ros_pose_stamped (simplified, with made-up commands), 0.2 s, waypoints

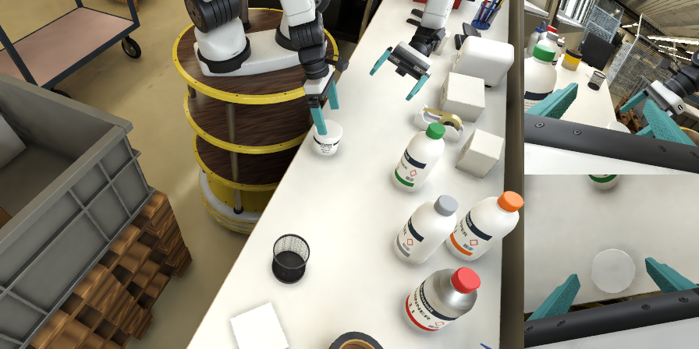R 403 91 126, 25 27 -93, 73 -69 0, 110. L 422 260 222, 55 -83 -7, -79 -55 27, 110. Camera 1025 -338 773, -58 21 -78, 33 94 1
right_pose: {position: {x: 0.4030, y: 0.0910, z: 0.1260}, orientation: {x: -0.902, y: -0.387, z: -0.173, w: 0.075}}
right_gripper: {position: 0.1100}
left_pose: {position: {x: 0.4218, y: 0.2601, z: 0.2225}, orientation: {x: 0.685, y: -0.256, z: 0.552, w: 0.400}}
left_gripper: {position: 0.1100}

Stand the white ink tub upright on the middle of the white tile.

right_pose: {position: {x: 0.4029, y: 0.0917, z: 0.1228}, orientation: {x: -0.902, y: -0.388, z: -0.173, w: 0.075}}
left_pose: {position: {x: 0.4216, y: 0.2600, z: 0.2226}, orientation: {x: 0.685, y: -0.256, z: 0.552, w: 0.400}}
